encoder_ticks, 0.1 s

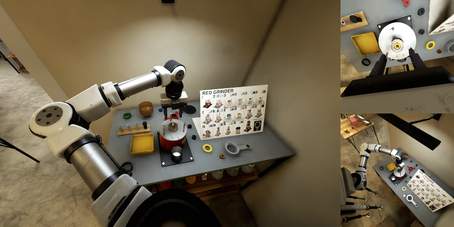R joints -61 103 79 114 74 95 111, 671 18 221, 0 0 -100, 24 -97 0, 62. Torso joints 638. Base. Head 4 44. Camera 252 5 634, 72 5 -69, 6 -100 0
1349,3215,2942,3349,2889,3129,3313,62,638,0,0,2048,2090,2544

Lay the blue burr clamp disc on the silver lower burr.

1350,3221,2932,3342,2879,3137,3315,62,638,0,0,2048,2090,2544
